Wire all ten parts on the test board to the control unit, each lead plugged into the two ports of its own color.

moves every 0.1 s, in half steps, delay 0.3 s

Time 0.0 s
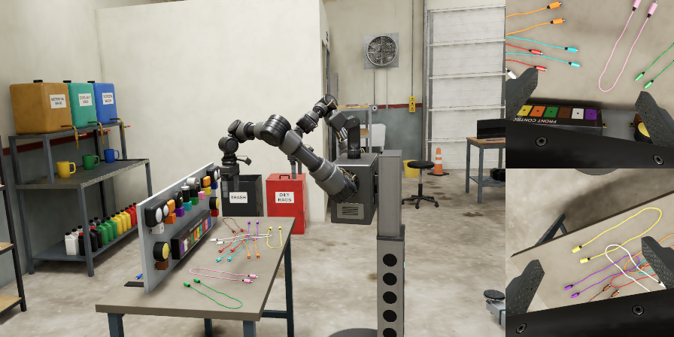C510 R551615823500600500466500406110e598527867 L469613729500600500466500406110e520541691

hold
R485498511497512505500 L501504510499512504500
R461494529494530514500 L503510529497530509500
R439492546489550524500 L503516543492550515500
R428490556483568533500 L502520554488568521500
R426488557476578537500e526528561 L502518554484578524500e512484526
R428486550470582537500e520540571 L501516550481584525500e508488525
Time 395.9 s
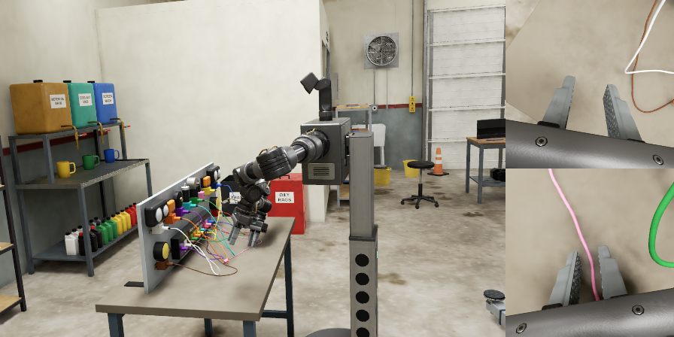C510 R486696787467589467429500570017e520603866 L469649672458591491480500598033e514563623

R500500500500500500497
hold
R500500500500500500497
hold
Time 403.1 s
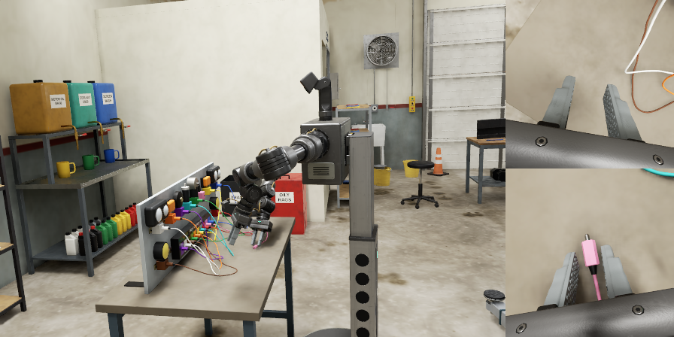C510 R492694783470580448413500549026e527608874 L469649672459591491480500598033e514563623

hold
hold
R500494500
R499470503500502500500
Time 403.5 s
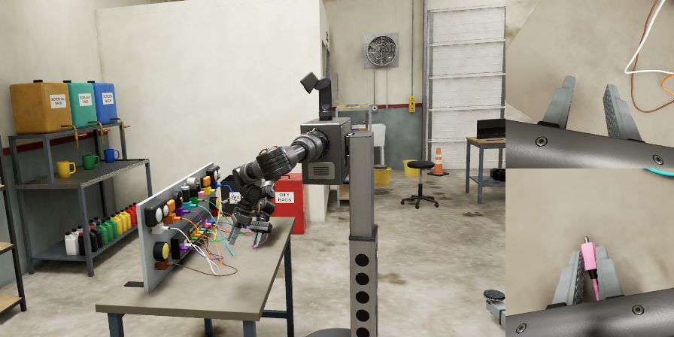C510 R492695782470580448413500549015e527609873 L469649672458591491480500598033e514563623

R494440506501508497500
R481410519505520494500
R469394535507534489500
R453390550509546489500
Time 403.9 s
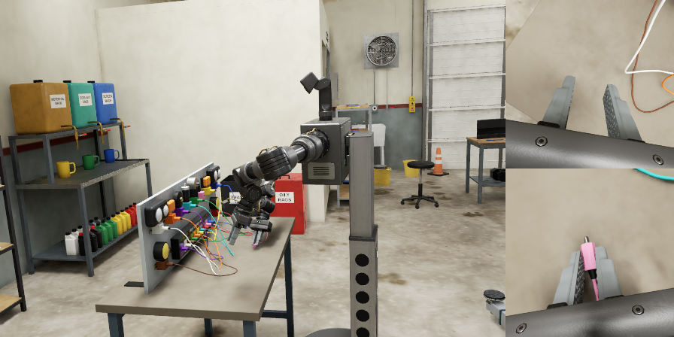C510 R491691783470580448413500550014e526608873 L469649672459591491480500598033e514563623

R445398559509552489500
R441408565510558491500
R438410568509562495500e465408488
R436410569508566498500
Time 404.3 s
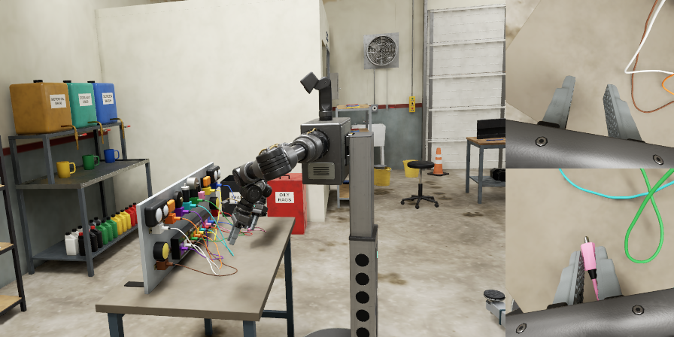C510 R485671790464584460428502570014e522594877 L469649672458591491480500598033e514563623

R432408572505568503500
R426408572504568505500
R418412572503566510500
R401428567501560510500
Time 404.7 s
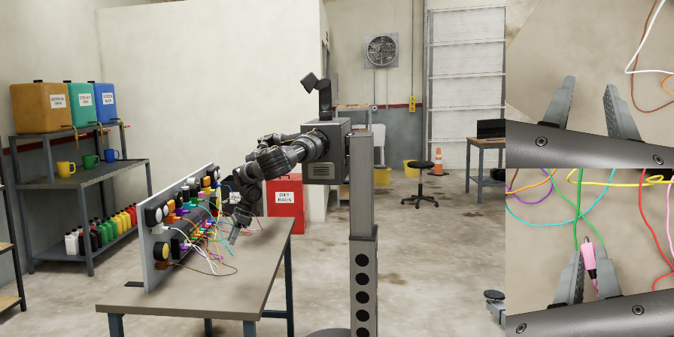C510 R473653803454587481463501593014e515577876 L469649672458591491480500598033e514563623

R390448558500552513500
R390472543499540511500
R401488531500526508500
R422498518500512506500
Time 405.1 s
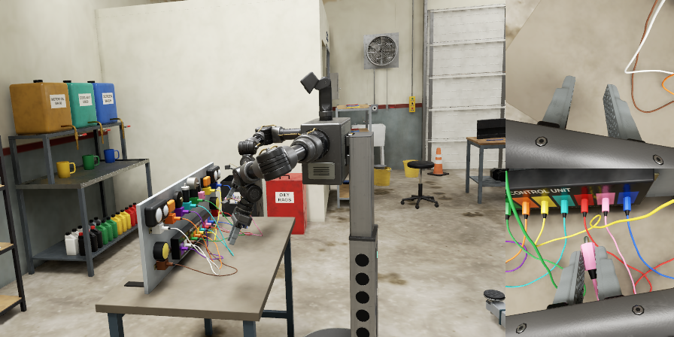C510 R458639815446584501500499600014e512564871 L469649672458591491480500598033e514563623

R445500513
R473500507
R490500503500500500500
R500500500
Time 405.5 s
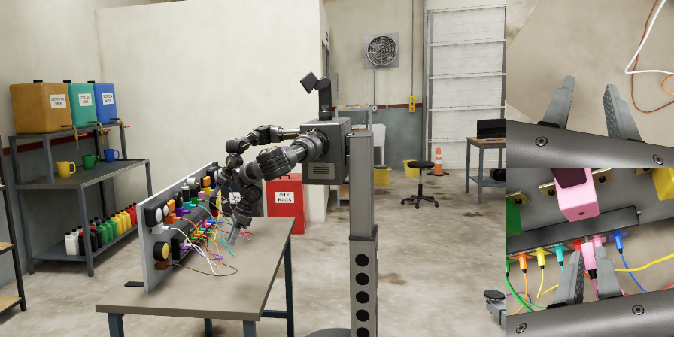C510 R437635822443581512520500598014e509563864 L469649672459591491480500598033e514563623

hold
hold
R498500501
R492500502501500502500
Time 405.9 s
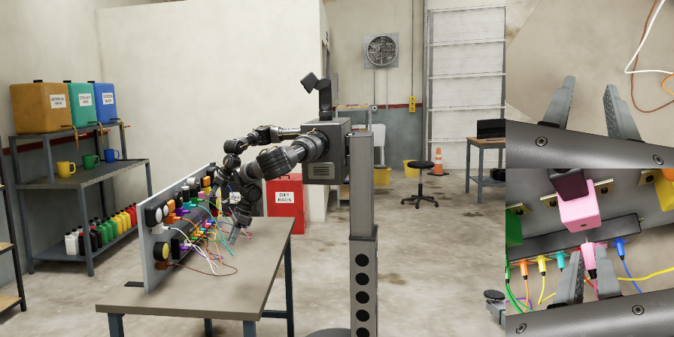C510 R435635823443581512520500598014e508563863 L469649672458591491480500598033e514563623

R484500503501500504500
R480500504
R480500504
R482500504
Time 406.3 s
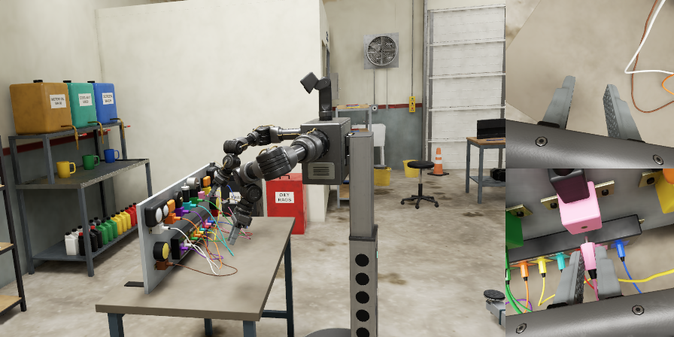C510 R434635823442581512520500598014e508563863 L469649672458591491480500598033e514563623

R480500504499500503500
R473498507499500504500
R464498507500500506500
R462498506502500508500 L496502499
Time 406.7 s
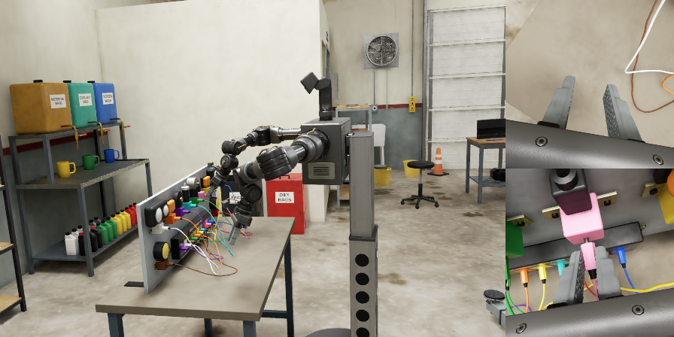C510 R431635823442580512520499598014e508563862 L469649672458591491480500598033e514563623

R468500506
hold
R472498505
R486500502499502504500
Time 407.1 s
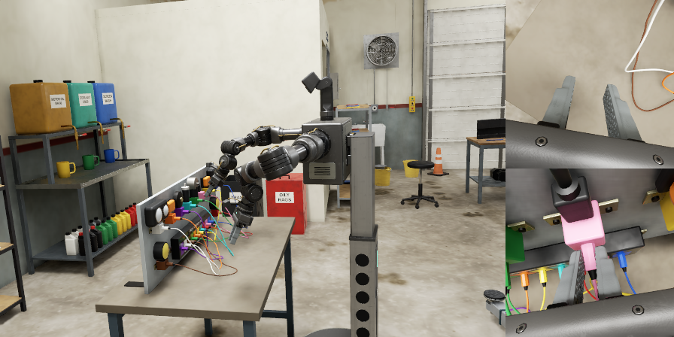C510 R430635824442580512519499598014e508564861 L470648672458590491480500598033e514563623

R500500500499502503500e502494508
R503500497498500501500e502490506
R503500497498500501500
R502500499 L503500501
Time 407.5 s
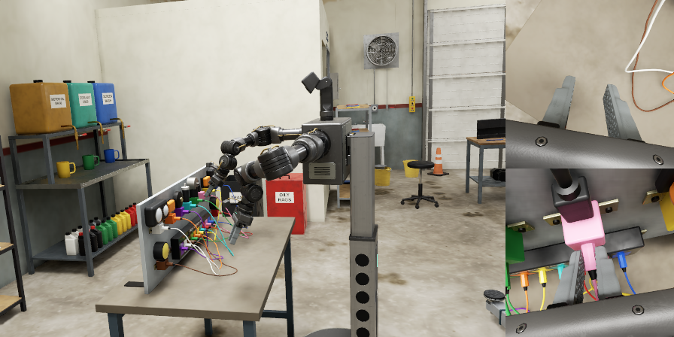C510 R430635824441580513520499598014e508564861 L470648672458590491480500598033e515563623

hold
hold
R502500499500500500513
hold
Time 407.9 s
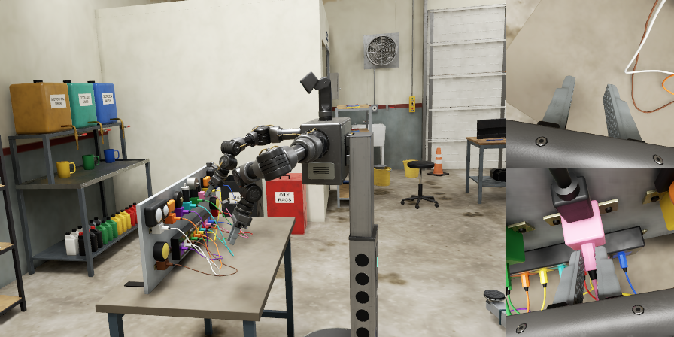C510 R430635824441580512520500598014e508562861 L469649672459591491480500598033e514563623

hold
hold
hold
hold
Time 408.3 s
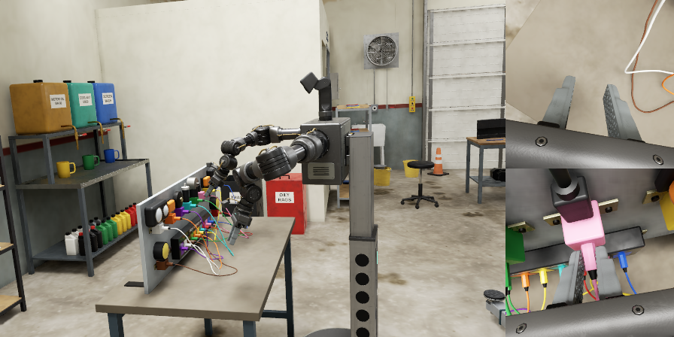C510 R430635824441580512520500598022e508563862 L469649672459591491480500598033e514563623

R512488498
R532464494
R563446486
R594444479499502498500e509436514
R621462485499504496506e511412509
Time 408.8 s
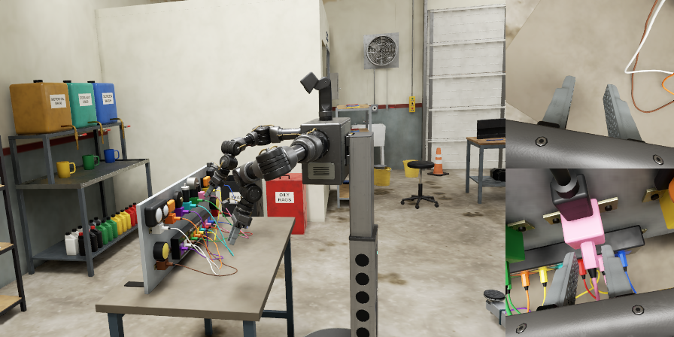C510 R430635824441580512520500598027e508562862 L469649672459591491480500598033e514563623

R633484502498504494500e516394503
R634510531500506492500e523406514
R622524567500506492500e530444541
R606534597500508492500e539484576
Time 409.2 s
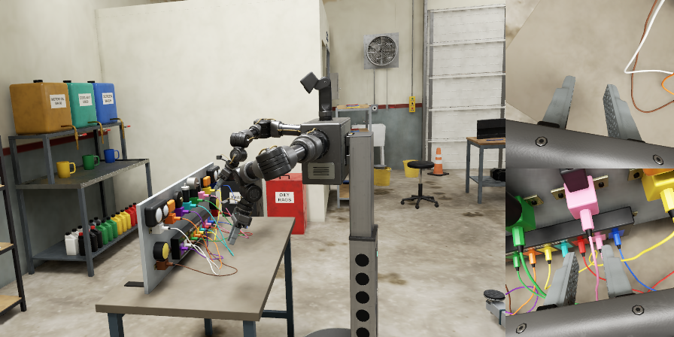C510 R447625820441580512521500598032e510551865 L469649672458591491480500598033e514563623

R594536611498508492500e551506601
R587538617498506492500e561520609
R585536616498506492500e573526613
R582536613500506492500e588538619
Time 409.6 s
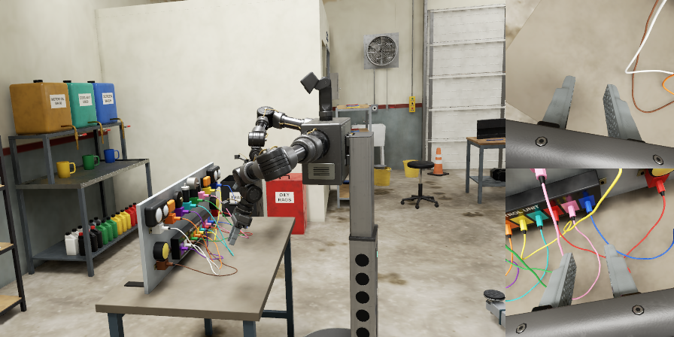C510 R471628831445582514524500597033e515539873 L469649671458591491480500598033e514563623

R581536611500506494500e602548617 L501500497
R576534608500506494500 L501500497
R569530600
R559524582499502498500 L501500502
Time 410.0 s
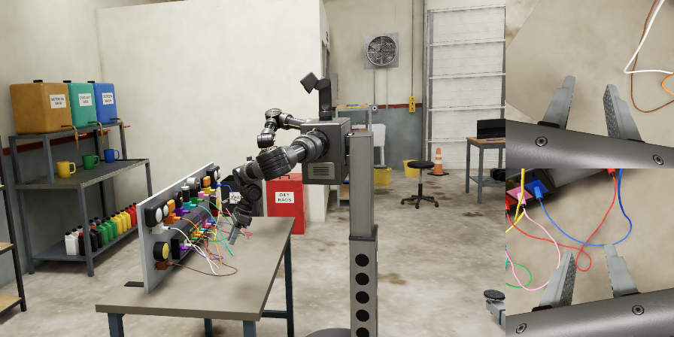C510 R487635853449585514528501596033e529544895 L469649672458591491480500598033e514563623

R547520563499502498500
R529512539
R512506517
hold
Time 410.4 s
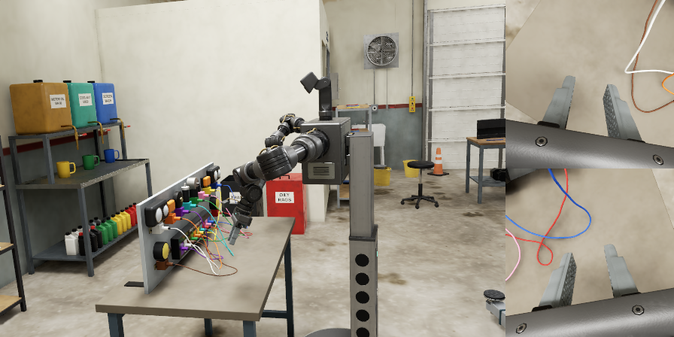C510 R500641871452586516531500595033e553553914 L469649672459591491480500598033e515563623

hold
hold
L500498500
hold
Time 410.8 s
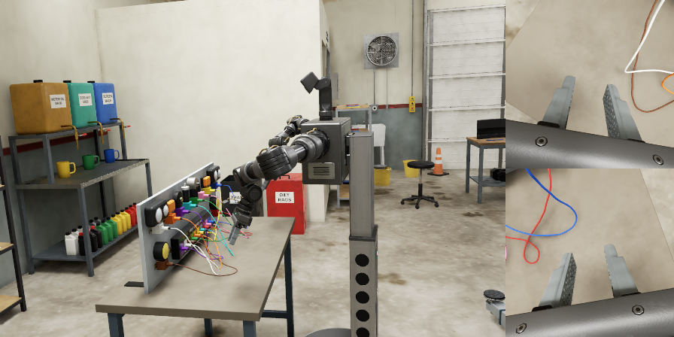C510 R505643878453587516531500595033e561556919 L469649672458591491480500598033e514563623

hold
hold
hold
hold
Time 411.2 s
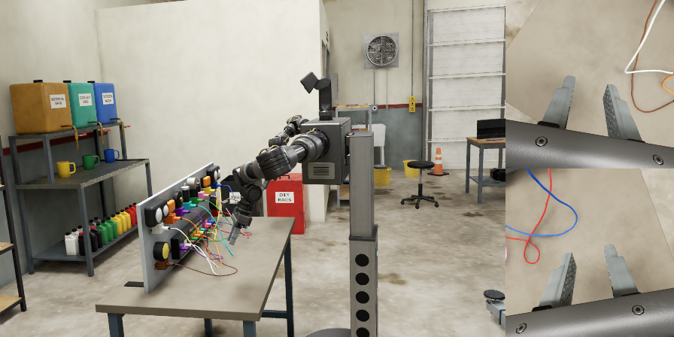C510 R505643878453587516531500595033e561556918 L469649672458591491480500598033e514563623

hold
hold
hold
hold
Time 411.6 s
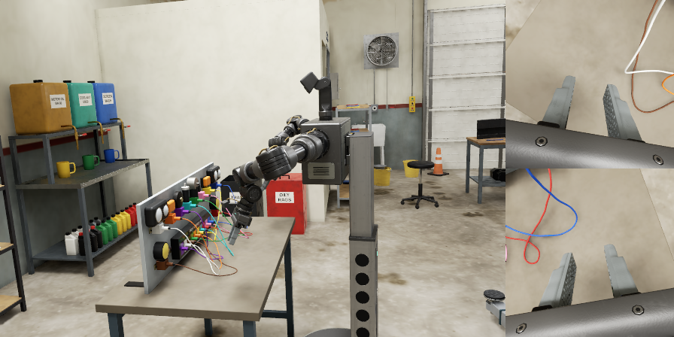C510 R505643878453587516532500595033e561555918 L469649672459591491480500598033e514563623

hold
hold
hold
hold
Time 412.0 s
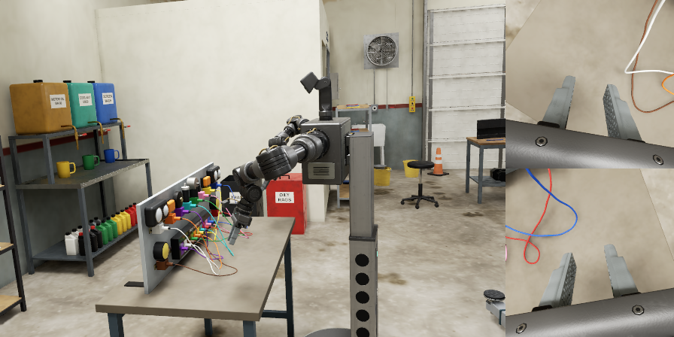C510 R505643878453587516532500595033e561555918 L469649672458591491480500598033e514563623

done
